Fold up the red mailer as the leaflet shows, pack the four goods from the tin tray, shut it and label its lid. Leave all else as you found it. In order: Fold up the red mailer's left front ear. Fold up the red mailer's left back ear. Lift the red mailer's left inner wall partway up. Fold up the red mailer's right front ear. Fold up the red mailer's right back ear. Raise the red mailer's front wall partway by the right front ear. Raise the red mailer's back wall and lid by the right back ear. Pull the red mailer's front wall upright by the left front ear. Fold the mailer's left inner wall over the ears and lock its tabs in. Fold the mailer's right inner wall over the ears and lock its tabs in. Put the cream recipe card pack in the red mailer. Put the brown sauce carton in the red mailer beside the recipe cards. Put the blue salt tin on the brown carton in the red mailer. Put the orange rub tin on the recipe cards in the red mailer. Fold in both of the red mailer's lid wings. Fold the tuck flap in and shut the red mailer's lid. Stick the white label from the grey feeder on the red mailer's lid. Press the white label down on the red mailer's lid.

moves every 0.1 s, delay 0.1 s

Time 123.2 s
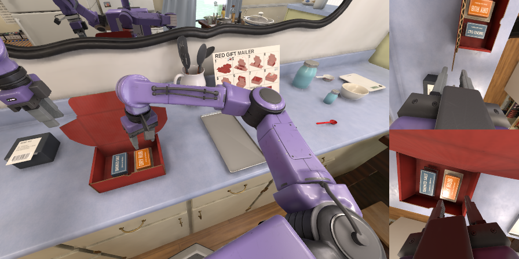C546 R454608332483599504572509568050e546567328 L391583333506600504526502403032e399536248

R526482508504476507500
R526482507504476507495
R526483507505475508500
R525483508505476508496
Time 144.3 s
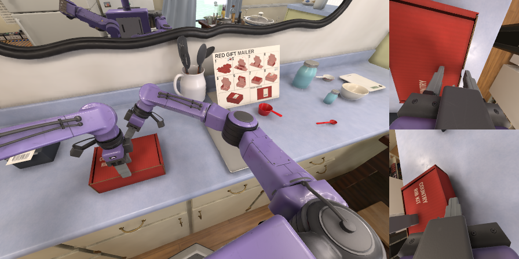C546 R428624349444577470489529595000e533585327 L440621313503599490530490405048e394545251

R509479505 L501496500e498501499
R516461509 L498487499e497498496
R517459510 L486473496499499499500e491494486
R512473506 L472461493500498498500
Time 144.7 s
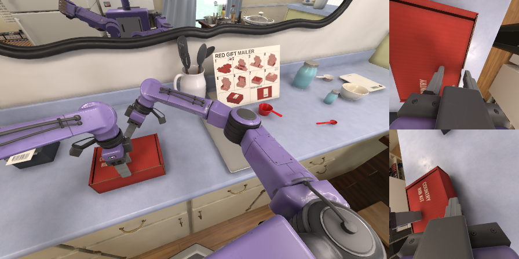C547 R431617350444577470489529595000e535583327 L440620312503599490530490405048e394545250

L466461491499493493500
R501497499501500499500 L466468492499488488500
R500496497504498495500 L469478495498483484500
R503493495508495490500 L471483497498481482500
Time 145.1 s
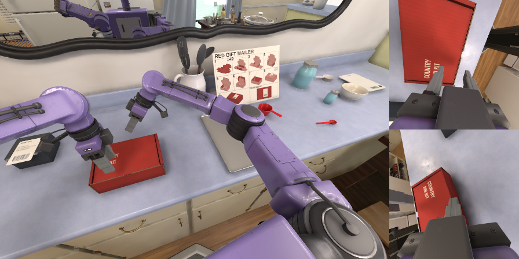C546 R433613351444577470489529595000e537580328 L431609310512599490536487408048e389543242

R505489493511493486500e482478496 L471488499498481481500
R506487491512492483500e479477493 L470491499498481481500
R505486490513491483500 L468495500498481481500
R505486490513491482500 L467498501498481481500
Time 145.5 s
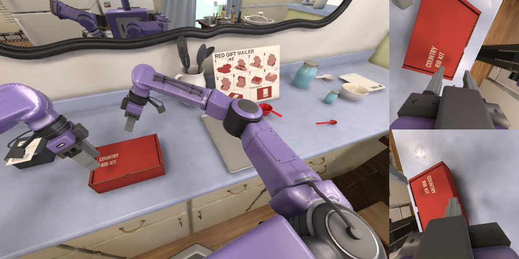C547 R434611349456586475486521597000e533575327 L423605310530595492549477416048e381546234

R505487491513491483500 L467501502498481481500
R506487491513492483500 L468502502498481481500
R506487491513492483500 L469503502498481481500
R505486490513492483500 L468503502498481482500
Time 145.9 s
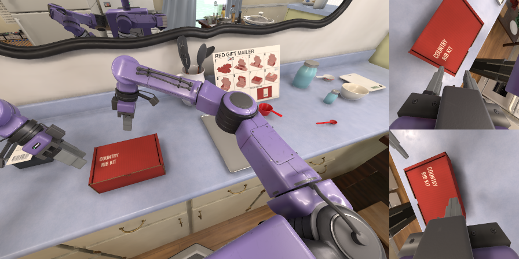C547 R436606346477596485479510597000e526567323 L411604310553585500560462429048e376552228

R505486491513492482500 L468504503498481482500
R505487491512492483500 L467504503498480482497
R504491494509494488500 L468504503499480481500
R502495496505496493500 L468503503499480481496
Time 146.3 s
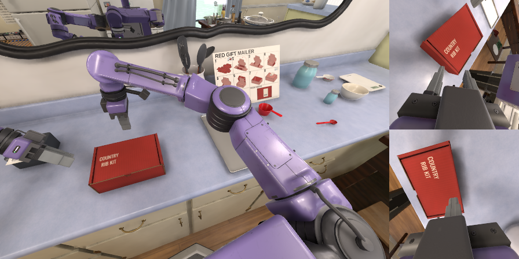C546 R437601343496600498472501596000e519560318 L401606311567573510565448444045e373558223

L469503503499481481500
R501499500 L469503503498481481500
L468503503498481482500
L468503503498481482495
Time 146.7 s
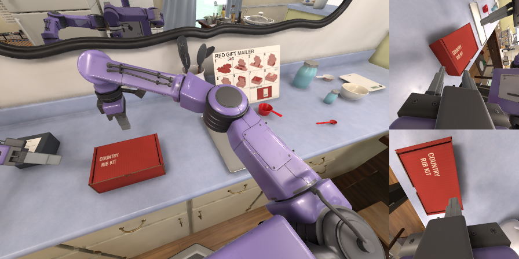C546 R438601342500600501470499595000e517558316 L391607312577558525563434458043e371563219

L468503503499481482500
L468504502499481481500
L468503503498480481500
L468503503498480481496
